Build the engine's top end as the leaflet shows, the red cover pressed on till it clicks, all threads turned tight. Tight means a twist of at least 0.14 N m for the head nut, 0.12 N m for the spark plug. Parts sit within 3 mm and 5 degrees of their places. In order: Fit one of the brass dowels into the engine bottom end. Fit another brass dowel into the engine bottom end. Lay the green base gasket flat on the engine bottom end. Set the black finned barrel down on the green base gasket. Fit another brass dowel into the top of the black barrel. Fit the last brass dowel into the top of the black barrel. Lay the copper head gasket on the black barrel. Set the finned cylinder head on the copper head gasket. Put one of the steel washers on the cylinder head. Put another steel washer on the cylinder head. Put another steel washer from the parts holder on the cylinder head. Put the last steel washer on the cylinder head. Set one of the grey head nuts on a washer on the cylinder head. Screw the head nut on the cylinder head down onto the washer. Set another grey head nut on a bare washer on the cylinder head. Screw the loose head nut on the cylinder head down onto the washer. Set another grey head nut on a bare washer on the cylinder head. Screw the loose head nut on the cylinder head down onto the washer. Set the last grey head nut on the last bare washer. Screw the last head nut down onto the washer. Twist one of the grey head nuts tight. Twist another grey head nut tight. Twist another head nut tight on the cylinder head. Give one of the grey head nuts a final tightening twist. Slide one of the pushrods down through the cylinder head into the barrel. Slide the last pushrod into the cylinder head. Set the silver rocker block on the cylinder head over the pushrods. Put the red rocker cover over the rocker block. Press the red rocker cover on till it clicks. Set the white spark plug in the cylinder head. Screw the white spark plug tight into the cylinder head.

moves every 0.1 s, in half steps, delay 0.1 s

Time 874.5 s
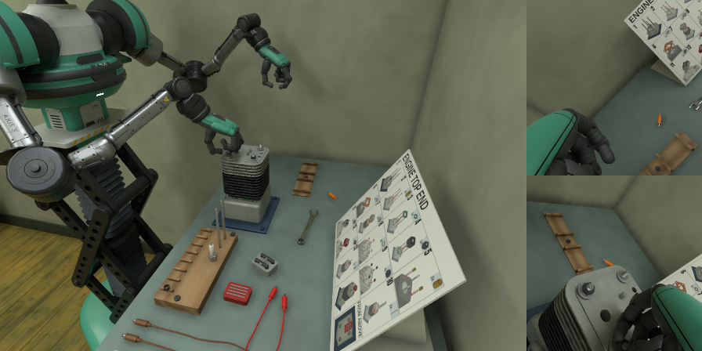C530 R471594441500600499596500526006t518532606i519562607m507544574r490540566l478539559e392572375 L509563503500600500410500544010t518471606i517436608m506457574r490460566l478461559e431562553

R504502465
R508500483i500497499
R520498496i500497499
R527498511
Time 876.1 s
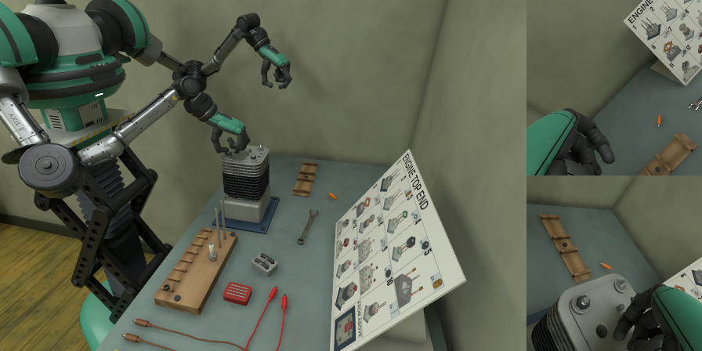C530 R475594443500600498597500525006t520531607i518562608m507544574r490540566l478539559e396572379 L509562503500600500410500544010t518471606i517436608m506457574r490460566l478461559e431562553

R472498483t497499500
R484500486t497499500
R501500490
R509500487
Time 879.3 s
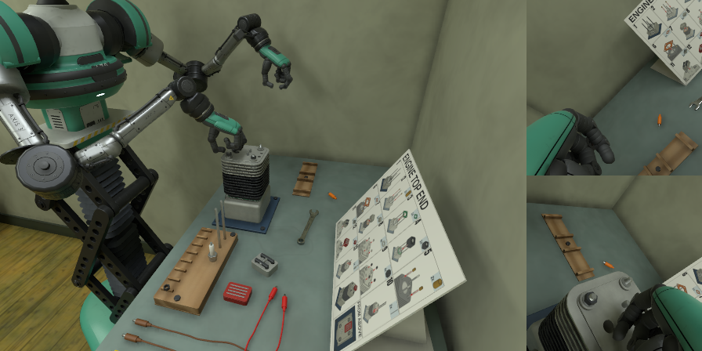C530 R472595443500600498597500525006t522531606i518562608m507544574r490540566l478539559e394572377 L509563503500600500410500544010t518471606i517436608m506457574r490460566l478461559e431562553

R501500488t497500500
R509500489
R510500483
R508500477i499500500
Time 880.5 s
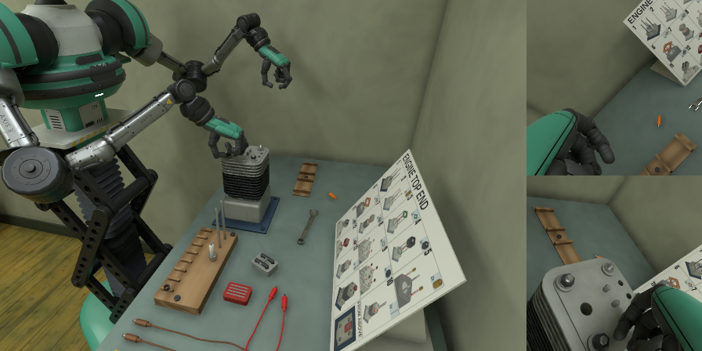C530 R475595436500600498597500525006t518531606i518562607m507544574r490540566l478539559e393571374 L509562502500600500410500544010t518471606i517436608m506457574r490460566l478461559e431562553

R495500511
R487500513
R490500519
R493500525t504499501
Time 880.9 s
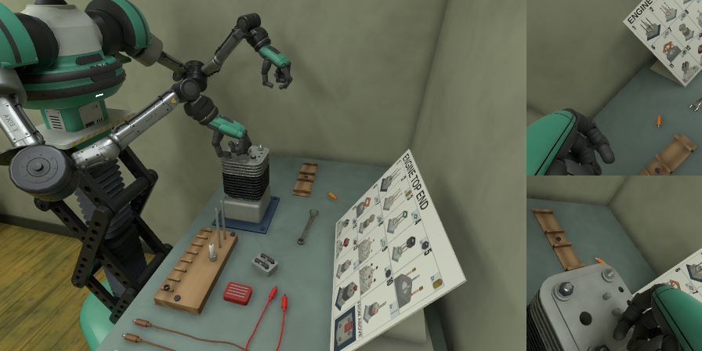C530 R476595437500600498597500525006t515532606i518563608m507544574r490540566l478539559e394571375 L509562502500600500410500544010t518471606i517436608m506457574r490460566l478461559e431562553

R495500529
R497500530t508499501
R495502531t511500500
R485504530t513500499
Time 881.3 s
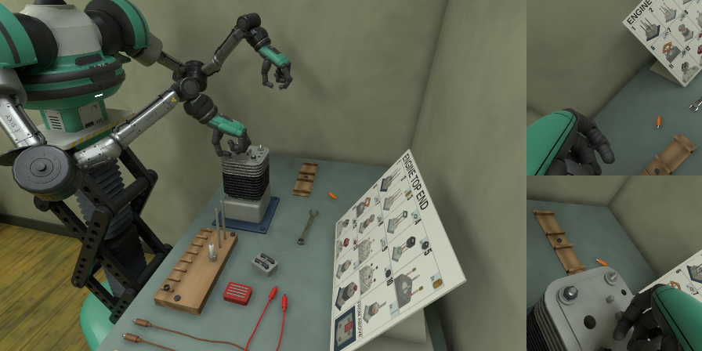C530 R476594439500600498597500525007t510531607i518563608m507544574r490540566l478539559e395571377 L509562501500600501410500544010t518471606i517436608m506457574r490460566l478461559e431562553

R473504527t515501499
R466504520t516501499
R474500499t506502499
R487500487t497501500
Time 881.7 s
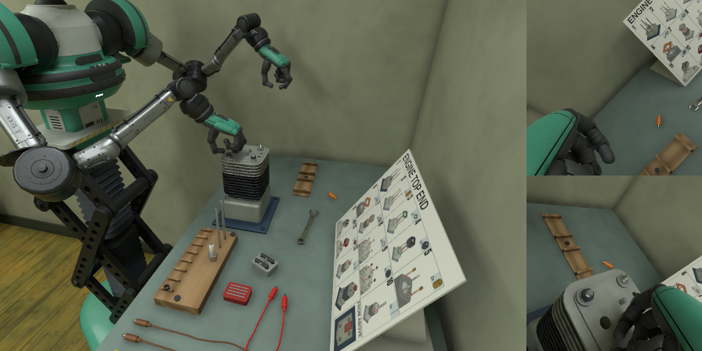C530 R472595442500600499597500526007t523531607i518563608m507544574r490540566l478539559e394572377 L509562502500600500410500544010t518471606i517436608m506457574r490460566l478461559e431562553

R500500484t494500500
R508500483
R510498483
R508500477
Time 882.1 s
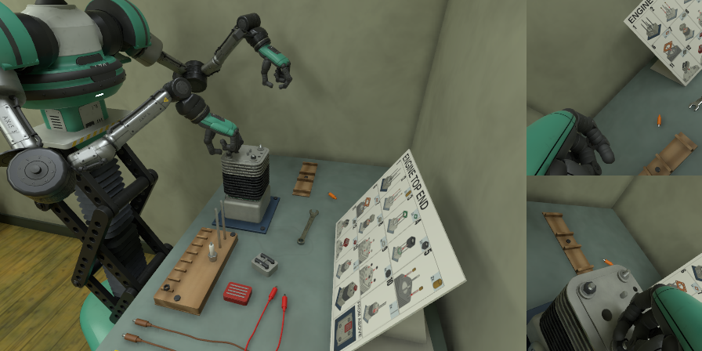C530 R471595441500600499597500526006t519531606i518563608m507544574r490540566l478539559e392572376 L509562502500600500410500544010t518471606i517436608m506457574r490460566l478461559e431562553

R503500473t499500500
R498500478i500498498
R496500484i500497498
R507500491
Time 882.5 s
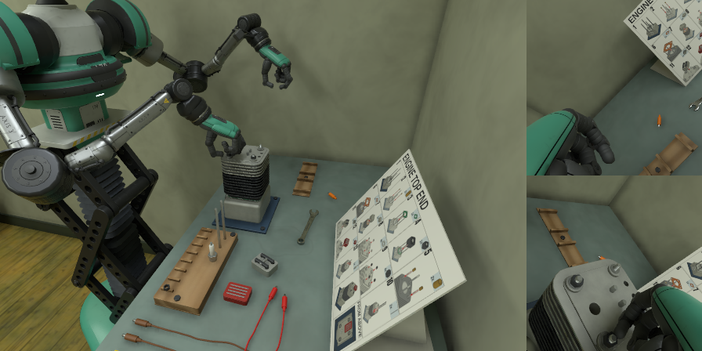C530 R472595437500600498597500525008t518531606i518564608m507544574r490540566l478539559e391572373 L509562502500600500410500544010t518471606i517436608m506457574r490460566l478461559e431562553

R520500498i500498499
R518498500i500500501
hold
hold
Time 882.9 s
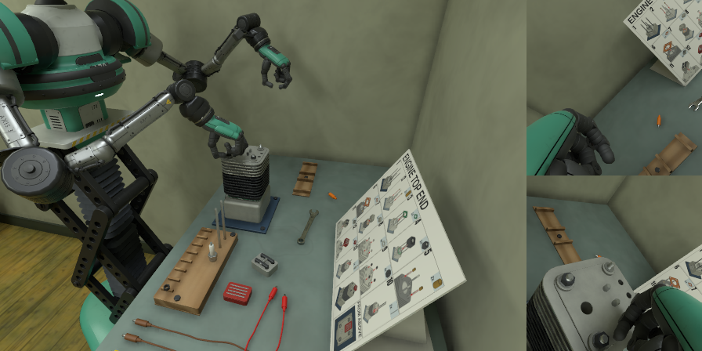C530 R474595435500600498597500525006t517531606i518562607m507544574r490540566l478539559e392571374 L509562502500600500410500544010t518471606i517436608m506457574r490460566l478461559e431562553

hold
hold
R500500500
R506500503
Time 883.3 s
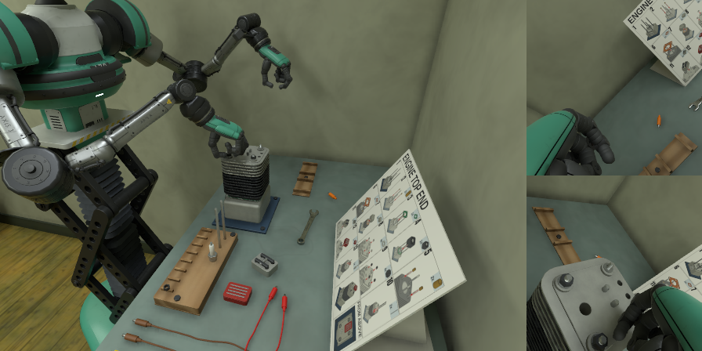C530 R474595435500600499597500525006t517531606i518563608m507544574r490540566l478539559e392571374 L509562502500600500410500544010t518471606i517436608m506457574r490460566l478461559e431562553

R517500510
R515500512
R503500512
R491500511
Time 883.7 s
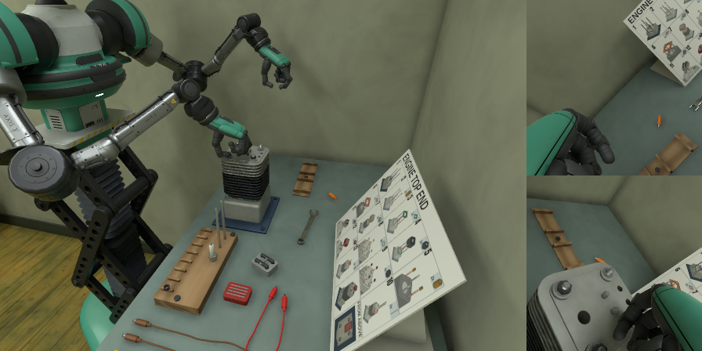C530 R477595437500600498597500525007t517531606i518563608m507544574r490540566l478539559e394571375 L509562502500600500410500544010t518471606i517436608m506457574r490460566l478461559e431562553

R490500515
R490498521
R493498525t505499501
R495500529
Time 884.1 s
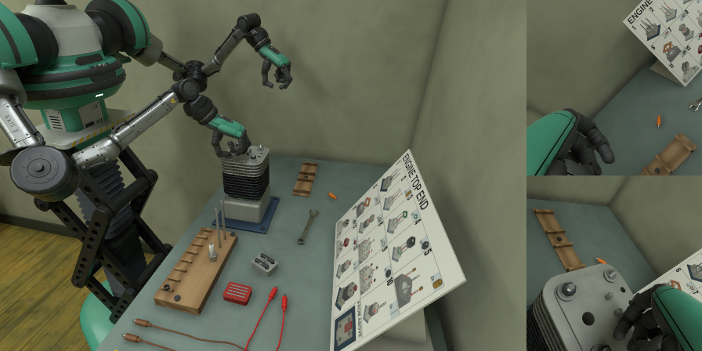C530 R476595438500600498597500525006t513532606i518563608m507544574r490540566l478539559e394571376 L509562502500600500410500544010t518471606i517436608m506457574r490460566l478461559e431562553

R499500530t509500500
R495502529t511501499
R488502517t509503497
R478502500t502502498
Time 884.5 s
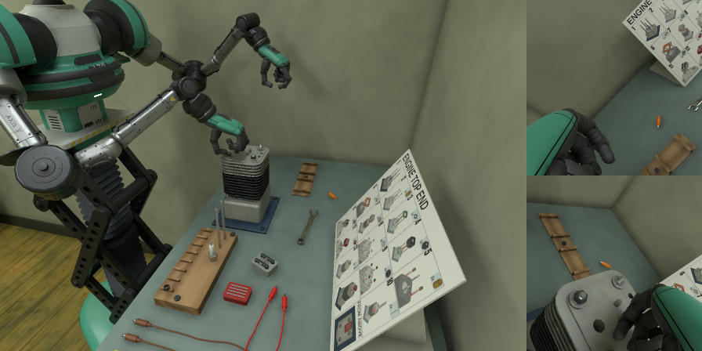C530 R475594442500600499597500525008t519530608i518563608m507544574r490540566l478539559e395572378 L508562502500600500410500544010t518471606i517436608m506457574r490460566l478461559e431562553

R474500487t497501500
R480500482
R492500485t497500501
R505498489t498500500
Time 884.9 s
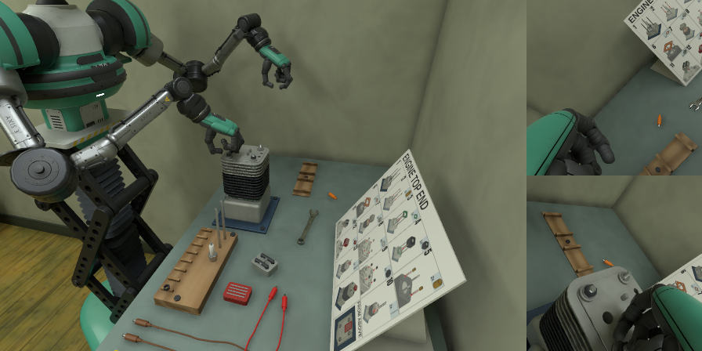C530 R471595441500600499597500525006t519532606i518563608m507544574r490540566l478539559e392573376 L509562502500600500410500544010t518471606i517436608m506457574r490460566l478461559e431562553

R510500485i500499499
R510498477
R507498471i499499499
R503500472e496492482
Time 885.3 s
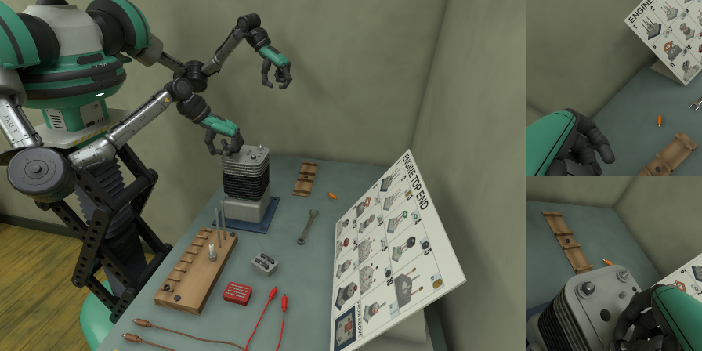C530 R471595440500600499597500526007t517532606i518565609m507544574r490540566l478539559e392572375 L509563503500600500410500544010t518471606i517436608m506457574r490460566l478461559e431562553

R496500480
R501500488i500496499
R516498496
R528498503i500499500
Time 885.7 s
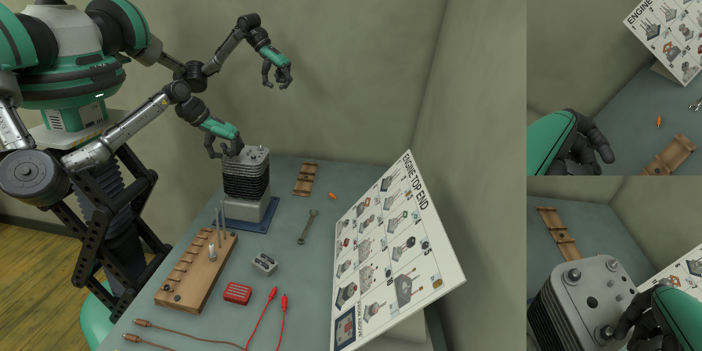C530 R472595435500600499597500525006t517532606i518562608m507544574r490540566l478539559e391571372 L509562502500600500410500544010t518471606i517436608m506457574r490460566l478461559e431562553

R529500511i500501500
R519500512
R503498512
R493498511t501500500
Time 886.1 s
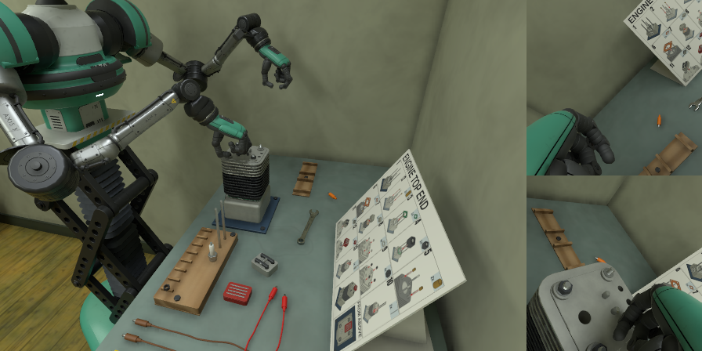C530 R477595437500600498597500525006t517531607i518562607m507544574r490540566l478539559e395570375 L509562502500600500410500544010t518471606i517436608m506457574r490460566l478461559e431562553

R490498515
R488500521t503499500
R491500527
R491498529t507498500
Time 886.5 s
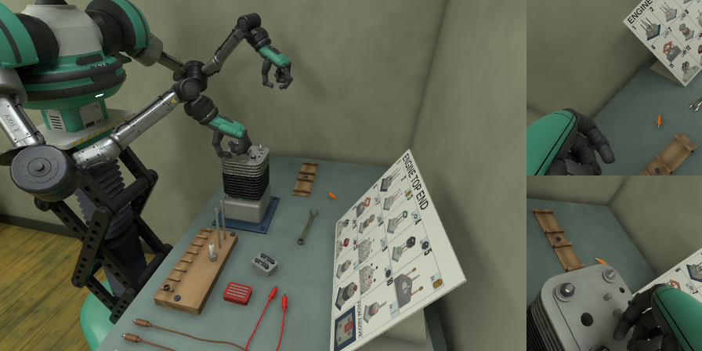C530 R476595438500600498597500525005t513532606i518563607m507544574r490540566l478539559e395571376 L509562502500600500410500544010t518471606i517436608m506457574r490460566l478461559e431562553

R493498531t510499500
R489500531t512499500
R475500529t514500500
R464500524t516500499
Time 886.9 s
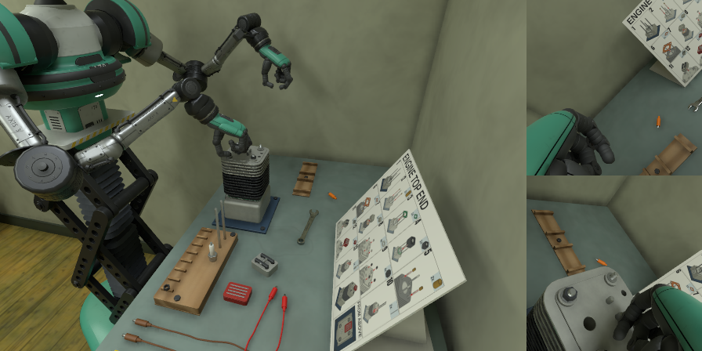C530 R476595439500600498597500524007t509531606i518563607m507544574r490540566l478539559e396571377 L509562501500600501410500544010t518471606i517436608m506457574r490460566l478461559e431562553

R458500519t517499500
R475498497t506501499
R495500489t496500500
R508500483t493500500
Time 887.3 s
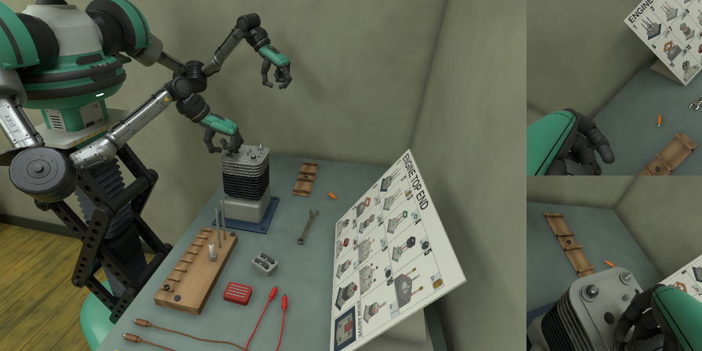C530 R470595442500600498597500525007t525531606i518563607m507544574r490540566l478539559e393572376 L508562503500600500410500544010t518471606i517436608m506457574r490460566l478461559e431562553

R510500483
R508500479
R507500473i499501501
R506500467
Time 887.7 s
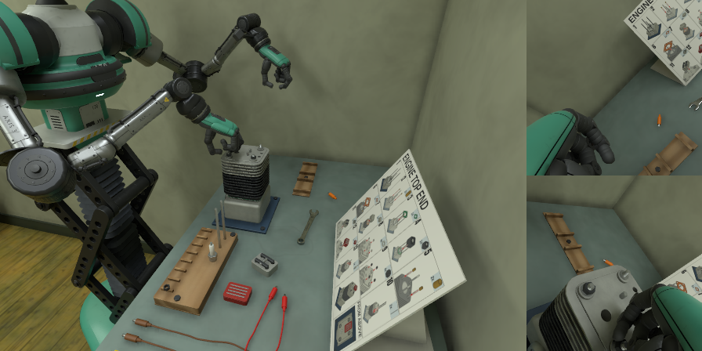C530 R471595441500600499596500526006t518531606i519561607m507544574r490540566l478539559e392572375 L509563503500600500410500544010t518471606i517436608m506457574r490460566l478461559e431562553

R506500463i498502501
R512500460i498501501
R526502461
R532502460
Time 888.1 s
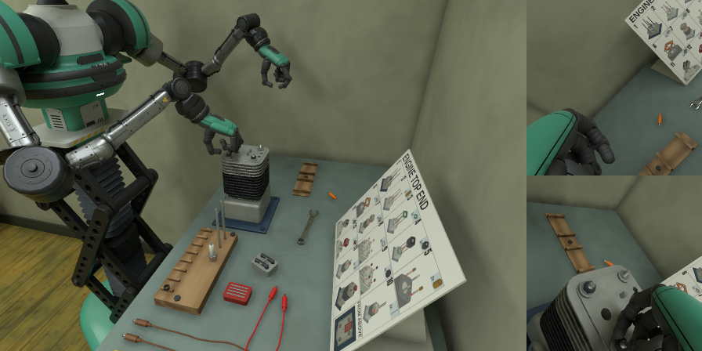C530 R470594441500600499596500528007t518531606i519564608m507544574r490540566l478539559e392572374 L509562504500600500410500544010t518471606i517436608m506457574r490460566l478461559e431562553

hold
R520500460i497503502
hold
hold
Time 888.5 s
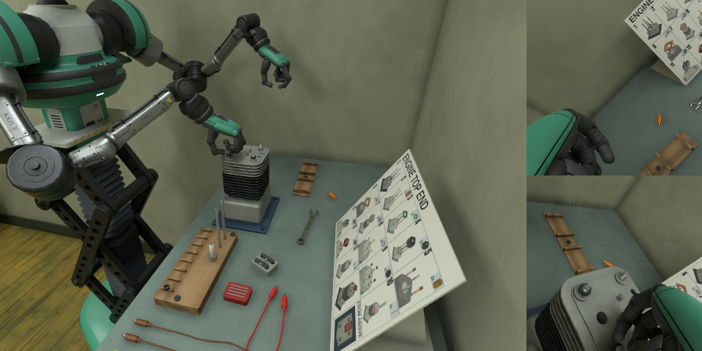C530 R473595439500600498596500527006t518531606i518561608m507544574r490540566l478539559e393571374 L508562504500600500410500544010t518471606i517436608m506457574r490460566l478461559e431562553

R497482494500500500500i500501499
R488466499498496500500i500500499
R473482471i500500499
R458514432
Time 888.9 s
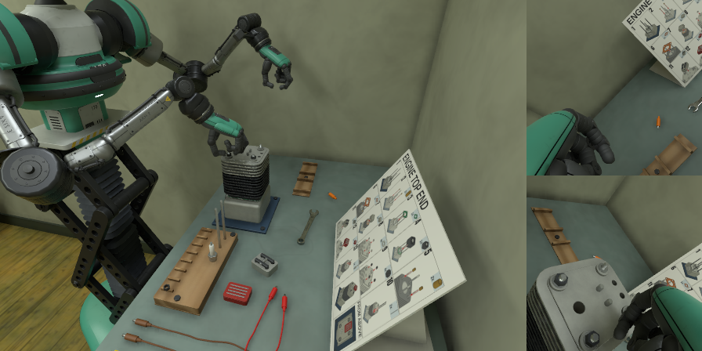C530 R473591434500600498596500527007t518531606i518564608m507544574r490540566l478539559e391570370 L509562502500600500410500544010t518471606i517436608m506457574r490460566l478461559e431562553

R449532405
R447536399e409480425
R451538403
R455538406
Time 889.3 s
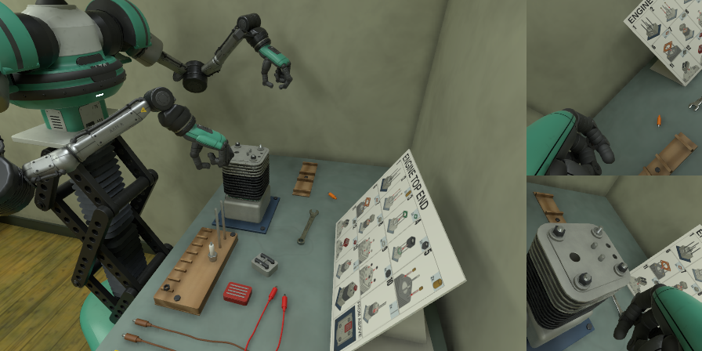C530 R464596418500600498596500527007t518531606i518564608m507544574r490540566l478539559e378568360 L509562502500600500410500544010t518471606i517436608m506457574r490460566l478461559e431562553

R460542408
R461546406500498500500
R466552407
R468556407
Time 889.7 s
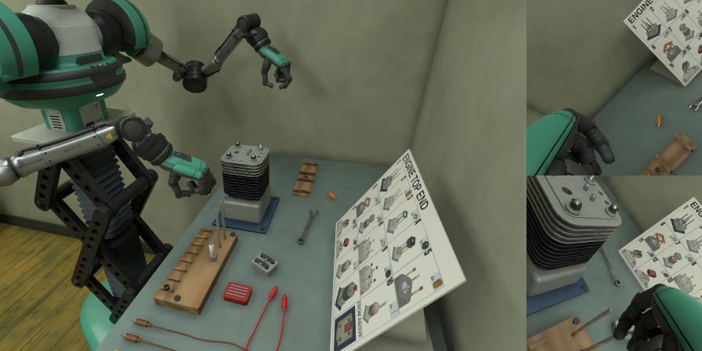C530 R455605399500600498596500528007t518531606i518564608m507544574r490540566l478539559e360560348 L509562503500600500410500544010t518471606i517436608m506457574r490460566l478461559e431562553

R468562413
R467566415
R467568419
R469568421500498500500
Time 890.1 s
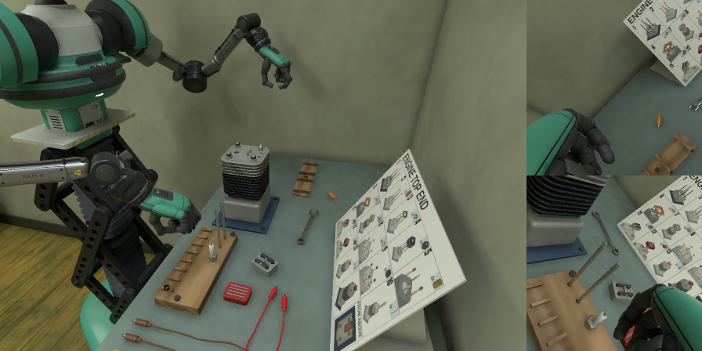C530 R448617380500600498596500528007t518531606i518564608m507544574r490540566l478539559e349550343 L509562502500600500410500544010t518471606i517436608m506457574r490460566l478461559e431562553

R474564428
R477556438
R483540454
R486528467
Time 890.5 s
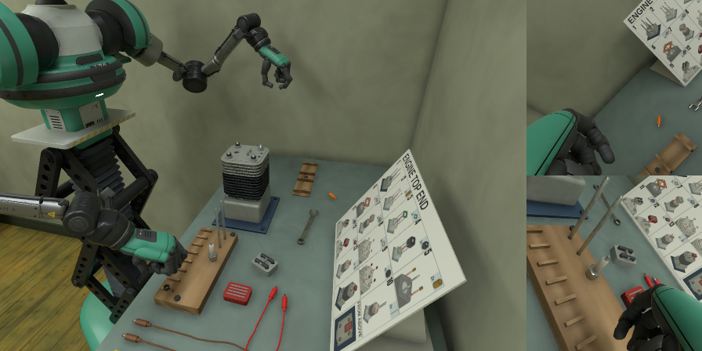C530 R442630365501600498596500529007t518531606i518564608m507544574r490540566l478539559e345546341 L509562502500600500410500544010t518471606i517436608m506457574r490460566l478461559e431562553

R494514483
hold
hold
hold
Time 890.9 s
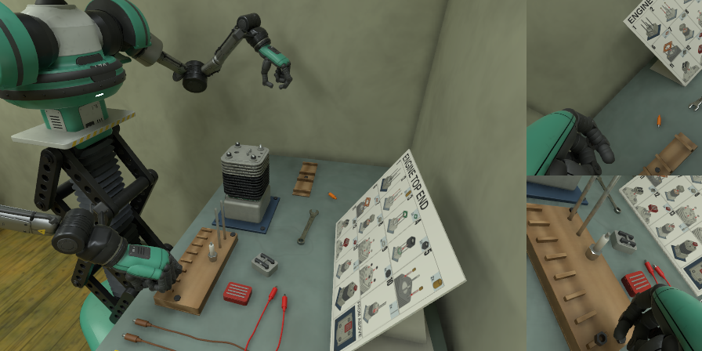C530 R440634361500600498596500529007t518531606i518564608m507544574r490540566l478539559e345546341 L509562502500600500410500544010t518471606i517436608m506457574r490460566l478461559e431562553

R509510509502504502500
R518520516502508502500
R516526514
R507524507500502500500
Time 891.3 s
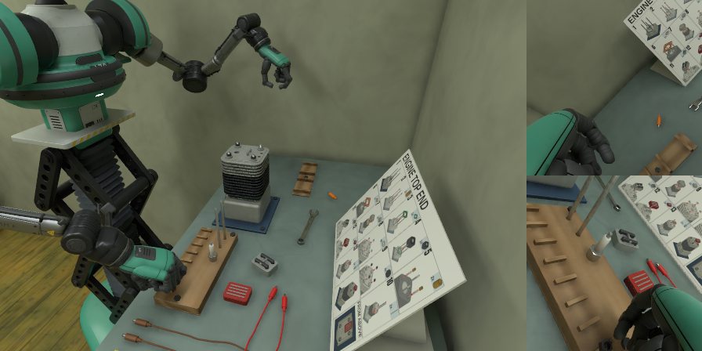C530 R442637363500600499597501526007t518531606i518564608m507544574r490540566l478539559e346549343 L509562502500600500410500544010t518471606i517436608m506457574r490460566l478461559e431562553

R500516502
hold
hold
hold
Rt500504501i501495500
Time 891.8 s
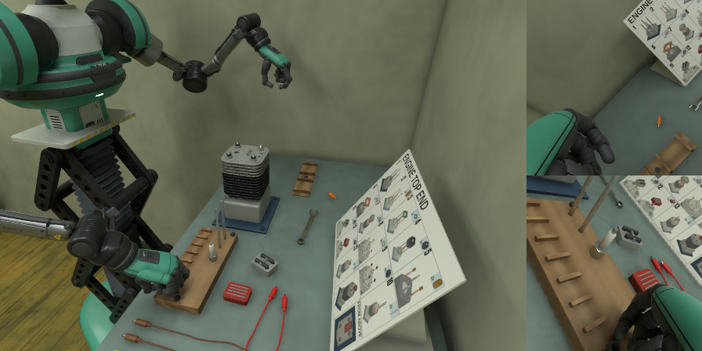C530 R443640363500600499597501526007t518531606i518564608m507544574r490540566l478539559e347552344 L509562502500600500410500544010t518471606i517436608m506457574r490460566l478461559e431562553

hold
Ri501495500
Rt500502500i501495500
Rt500498499i500499499
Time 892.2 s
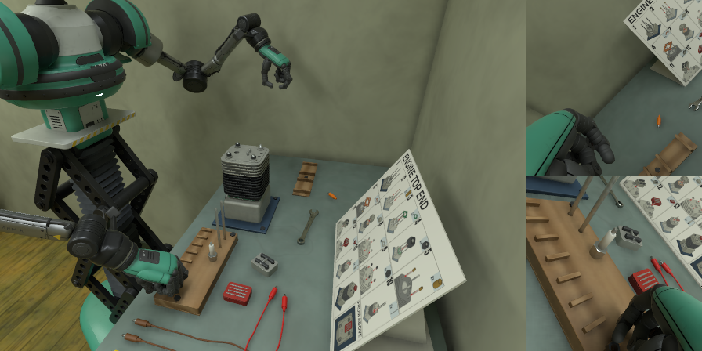C530 R443640363500600499597501526002t518534607i519559608m507544574r490540566l478539559e347552344 L509562502500600500410500544010t518471606i517436608m506457574r490460566l478461559e431562553

Rt500501498i500497498m500500499r500500498l501500499
Rm500500497r500500497l501500497
Rt500504498i500497498
Rm500500497r500500497
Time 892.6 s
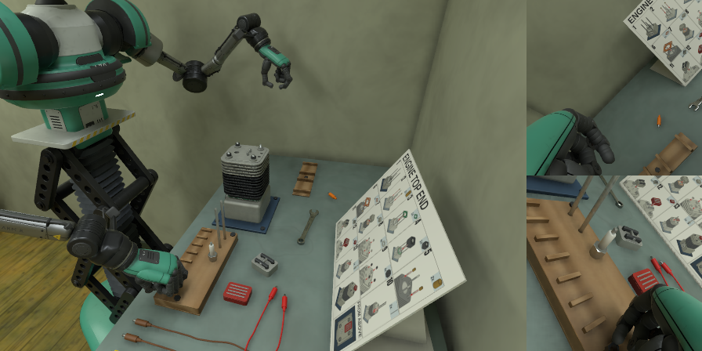C530 R443640363500600499597501526002t518534606i518558607m507544572r490540564l479539558e347552344 L509562502500600500410500544010t518471606i517436608m506457574r490460566l478461559e431562553

Ri500496499m500500497r500500497l500500498
Rm500500497l500500498
R500492500m500500497r500500497l500500498
R500480500i501496498m500500497l500501498
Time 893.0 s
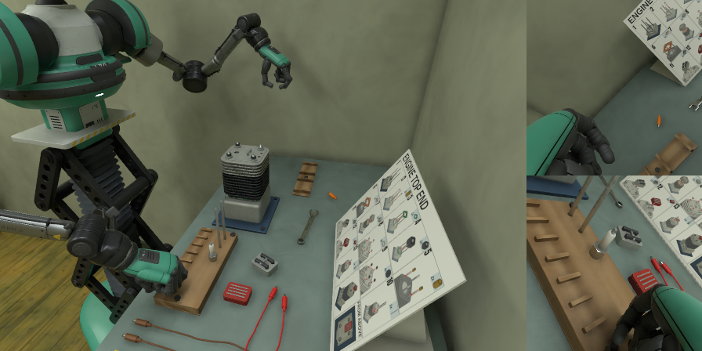C530 R443639363500600499597501526002t518534606i518558608m507544568r490540561l479539555e347552344 L509562502500600500410500544010t518471606i517436608m506457574r490460566l478461559e431562553

R505462511
R516444534500496500500m500501498r500501498l500501498
R526430553500494500500
R532422567500494500500
